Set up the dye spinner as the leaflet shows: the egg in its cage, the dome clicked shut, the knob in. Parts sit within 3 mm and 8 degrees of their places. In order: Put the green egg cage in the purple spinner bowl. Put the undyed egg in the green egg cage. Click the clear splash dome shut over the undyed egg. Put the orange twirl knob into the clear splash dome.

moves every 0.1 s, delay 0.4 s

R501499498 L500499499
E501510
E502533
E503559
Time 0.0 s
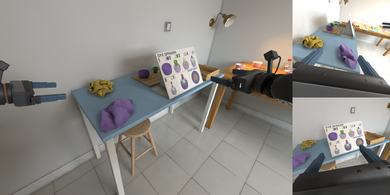C531 R582552379466516593592486536110e695575252 L415562362566529569571505430110e330639255 E499531

E504574
E503566
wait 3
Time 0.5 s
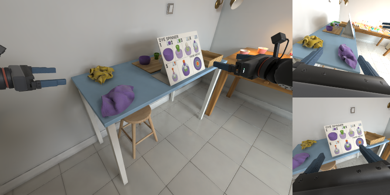C539 R583549379467516593592486535110e695572250 L416559364566529569571505430110e330636257 E499539

hold
hold
hold
hold
R500498498 L499498499
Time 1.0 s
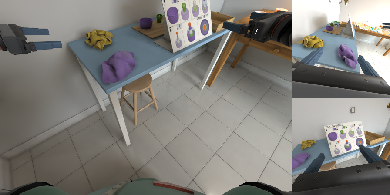C550 R585546380468516593593486535110e695569250 L417556366567529568570505429110e330633260 E500550

R500496498 L499496499
R501493498e499497502 L499493499e500494501
R501489498e500492501 L500489499e501490500
R501485498e499489502 L500485498e501486500
R500483498e499488502 L500483498e501484500
R501480498e499484502 L499480499e500481501
R501476498e500481502 L499476500e500477502
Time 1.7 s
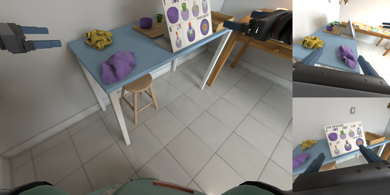C550 R585545380468516593593486535110e695569250 L417555366567529568570505429110e330633260 E500550

R500474498e499480503 L500474499e499475503
R500470498e499478504 L500470499e498472504
R501471498e499478504 L500471499e498473504
R501475498e499480503 L499474499e499476502
R501478498e499483502 L499478499e500479500
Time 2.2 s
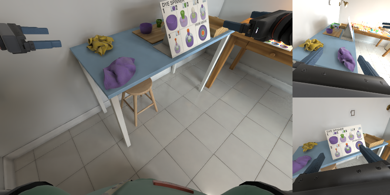C550 R585545380468516593593486535110e695569250 L417555366567529568570505429110e330632260 E500550

R501478498e499482502 L499478499e501479500
R500477498e499482502 L500477498e501478501
R500477498e499482503 L500476498e500477501
R501476498e499481503 L500476499e500477502
R501477498e499482502 L499477499e500478501
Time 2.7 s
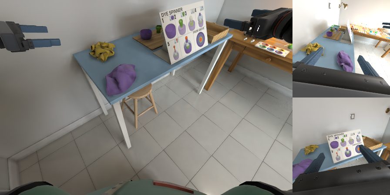C550 R585544380468516593593486535110e695569250 L417554366567529568570505429110e330632261 E500550

R501477498e499482503 L499477499e500478502
R500477498e499483503 L499477499e500478502
R501477498e499483503 L500477499e500478502
R501478498e499484502 L500479499e500479501
R501478498e499484502 L500478498e500479501
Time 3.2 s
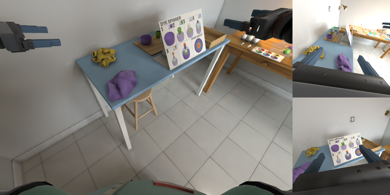C550 R585544380468516593593486535110e695569250 L417554366567529568570505429110e330632261 E500550

R501478498e499483503 L499477498e500478501
R500479498e499484503 L499478499e501479501
R500477498e499483503 L500476499e500477502
R501476498e499482502 L500477499e500477501
R501475497e499482502 L500475498e500476502
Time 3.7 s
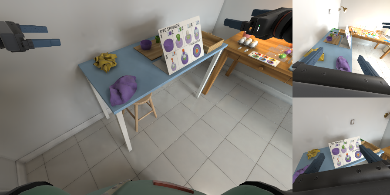C550 R585544380468516593593486535110e695569250 L417554365567529568570505429110e330632261 E500550

R501475497e499482503 L499475498e500477502
R501476498e499483503 L499476499e500477502
R501476498e499482503 L499477499e500477502
R501477498e499483503 L500477499e500478502
R501479497e499484502 L500478498e501479501
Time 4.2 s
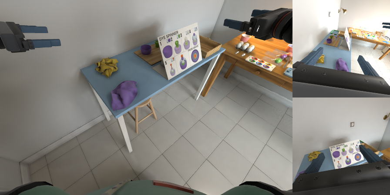C550 R585544379468516593593486535110e695569250 L417554365567529568570505429110e330632261 E500550

R501477497e499483503 L500476499e500477502
R500476497e499482503 L499475499e500476502
R500476498e499482503 L499477499e500477501
R501477498e499482503 L499477498e500477501
R501477498e499483503 L500477498e500478502
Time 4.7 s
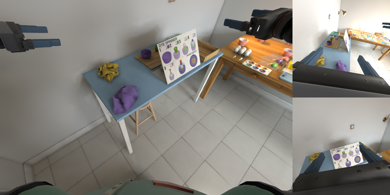C550 R585544379468516593593486535110e695569249 L417554365567529568570505429110e330633261 E500550

R501477497e499483503 L500477498e500478502
R501477497e499483503 L500477499e500478502
R501477498e499484503 L499477499e500478502
R501478498e499484503 L499477499e500478502
R501478498e499484503 L499477498e500478501
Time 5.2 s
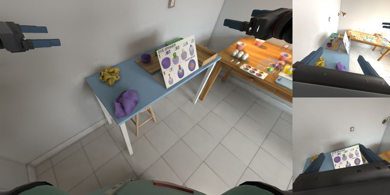C550 R585544379468516593593486535110e695569250 L417554365567529568570505429110e330632261 E500550

R501479497e499484503 L500478498e501479501
R501479497e499483502 L500479498e502479500
R501482497e499485502 L500483499e503482498
R501486497e499490502 L499486499e502486499
R501490497e499495503 L499490498e500490502
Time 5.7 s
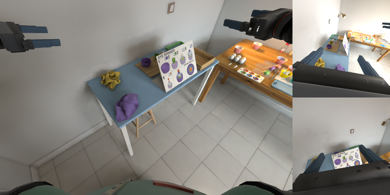C550 R585544379468516593593486535110e695569249 L417554365567529568570505429110e330633260 E500550

R501493498e499499503 L500493498e499494503
Re499502504 L500496499
hold
hold
hold
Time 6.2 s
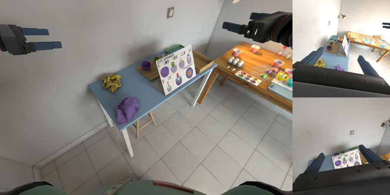C550 R585546379468516593593486535110e695569249 L417556365567529568570505429110e331633259 E500550

hold
B503499497
R501499497 B509497493
B515495487
B520493483
B526491478
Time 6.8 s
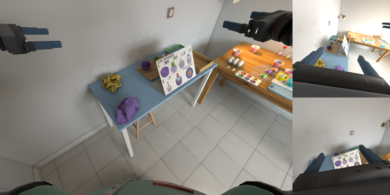C550 R585546379468516593593486535110e695569249 L417556365567529568570505429110e330633259 E500550

B531488474
B535487469
B539485465
B542484463
B544483462
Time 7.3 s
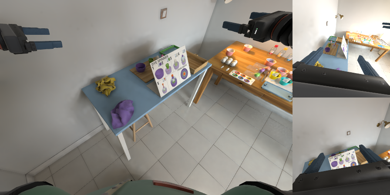C550 R585546380468516593593486534110e695570250 L417556366567529568570505429110e331633261 E500550

B546483460
B546482459
B546482459
B546483460
B544484462
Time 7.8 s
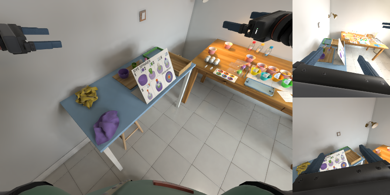C550 R585546380468516593593486535110e695569249 L417556366567529568570505429110e331633260 E500550

B542484463
B538485467
B534487471
B530489474
B526491477
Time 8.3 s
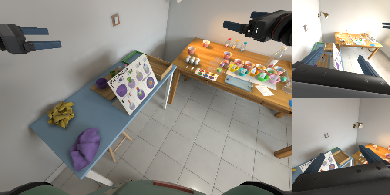C550 R585546379468516593593486535110e695569249 L417556365567529568570505429110e330633259 E500550

B519493483
B514495488
B508497493
hold
hold
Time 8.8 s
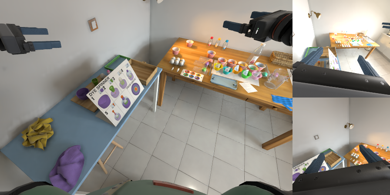C550 R584546379468516593593486535110e695568248 L417555365567529568570505429110e330633258 E500550

hold
hold
hold
hold
hold
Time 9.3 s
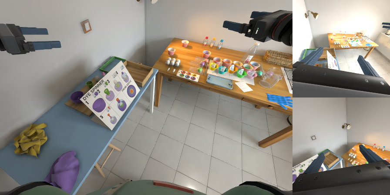C550 R584546379468516593593486535110e695568248 L417555365567529568570505429110e330633259 E500550

hold
hold
L496502504499499500500
L492506514498498501500
L486512528497495501500
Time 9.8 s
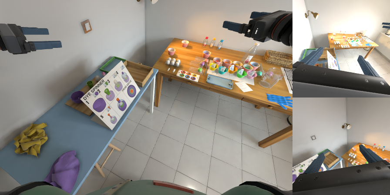C550 R585546380468516593593486535110e695569249 L417556366567529568570505429110e330633260 E500550

L482518538495493502500
L478524544493490503500
L477527544491488503500
L477530544490486504500
L478533544489485504500e499489522
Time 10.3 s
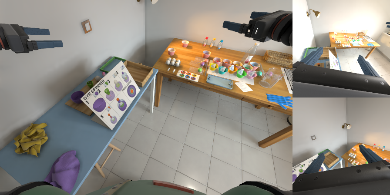C550 R585546380468516593593486535110e695569249 L414558371565532569572504431110e330631261 E500550

L479535542489485504500e503493525
L481537540489485504490e506496526
L481538539489484505500e508498527
L481540537489484505481e512502529
L482543535488485504500
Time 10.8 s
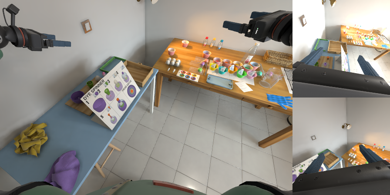C550 R585546379468516593593486534110e695569249 L403573395547546575585499447110e327624267 E500550

L483544533489486504491
L484545532490487504500
L484547531491488504493
L485548529493490503500
L486550527495492502500
